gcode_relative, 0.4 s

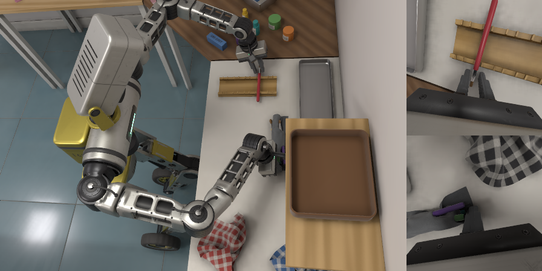R 551 -22 16, 34 0 -94, -1 -100 0, 0. L 471 395 32, 24 -15 -96, -97 -2 -24, 20. Base. Camera 549 -502 1222, -20 44 -88, 98 10 -17

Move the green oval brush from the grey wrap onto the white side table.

T2 G91 G1 X2.4 Y-13.4 Z19.1 A0.4 B0.2 C0.0 S20.1
